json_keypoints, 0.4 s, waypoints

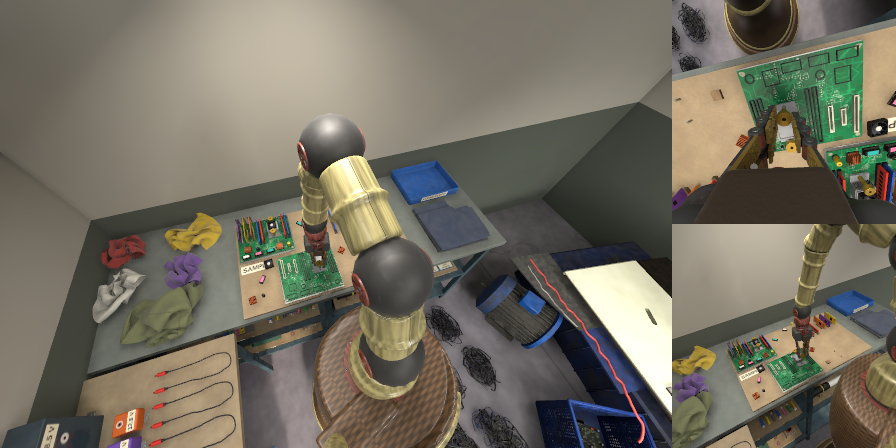R 454 -104 114, -1 0 -100, 51 86 0, 22. Base. Camera 35 145 1044, 46 -37 -81, -63 -78 0
{"arm": {"points": [454.5, -104.2, 233.9, 442.8, -122.0, 114.0, 464.3, -86.0, 113.9]}, "base": [0.0, 0.0, 0.000]}

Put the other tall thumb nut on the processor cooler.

{"arm": {"points": [454.6, -103.6, 228.7, 449.1, -112.0, 108.7, 459.5, -94.5, 108.8]}, "base": [-0.1, -1.0, 0.000]}
